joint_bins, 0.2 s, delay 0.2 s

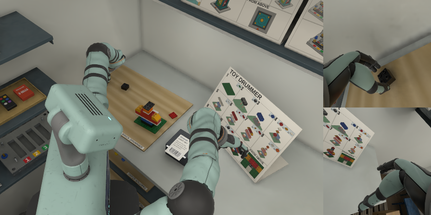R joints 135 28 -101 92 -107 78 -111, 461 85 326, 0 0 -100, 100 0 0, 81, tips 13 -10 103, 18 89 104, 3 90 105. L joints 7 105 -82 62 -80 59 -79, 12 806 42, 1 0 -100, 92 -40 0, 42, tips 13 -12 105, 18 -66 105, 3 -66 105. Torso joints 299. Base. Camera 194 -455 1140, 7 68 -73, 100 -9 1

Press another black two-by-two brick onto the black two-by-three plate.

128 128 128 128 128 128 128 255 128 128 128 128 128 128 128 128 128 128 128 128 128 128 128 128 85 128 127 128 128 131 128 128 131 128 128 128 128 128
